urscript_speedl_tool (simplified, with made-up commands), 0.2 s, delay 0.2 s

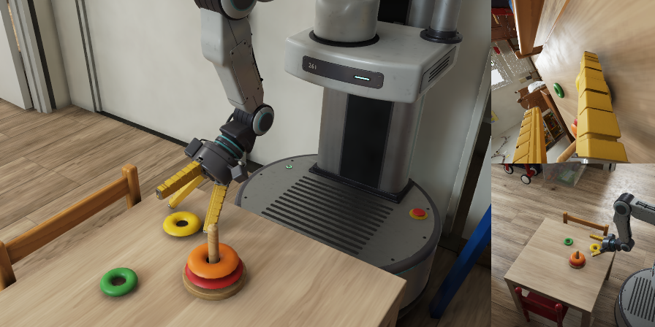R -130 577 760, -60 58 -55, 43 82 39, 101. Camera 1067, 0 52 85, 100 0 0

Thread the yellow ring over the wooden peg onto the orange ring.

speedl(in_tool([0.000, 0.010, 0.008, 0.00, 0.00, 0.00]), a=5)
rq_move(0)
